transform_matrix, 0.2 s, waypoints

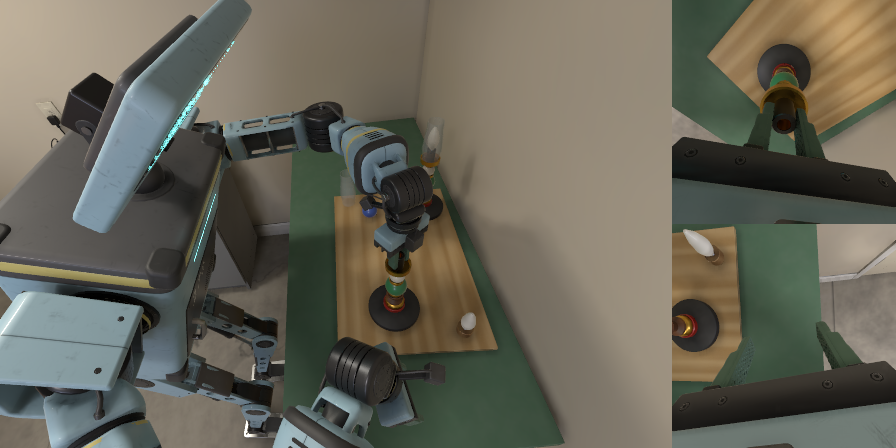R 502 -251 954, 40 8 -91, 16 -99 -1, 76. L 528 10 1003, 0 0 -100, 81 59 0, 25. Base. Camera 419 -413 1598, -3 68 -74, 100 -4 -8
right matrix: 0.901 0.164 0.401 0.502 0.145 -0.986 0.077 -0.251 0.408 -0.011 -0.913 0.954; gripper: 0.076
left matrix: -0.588 0.809 0.001 0.528 0.809 0.588 -0.001 0.010 -0.002 0.000 -1.000 1.003; gripper: 0.025
base: 0.000 0.000 0.000

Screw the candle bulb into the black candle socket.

right matrix: 0.901 0.164 0.401 0.502 0.145 -0.986 0.077 -0.251 0.408 -0.011 -0.913 0.953
left matrix: -0.592 0.806 0.001 0.528 0.806 0.592 -0.001 0.009 -0.001 0.000 -1.000 1.003; gripper: 0.035
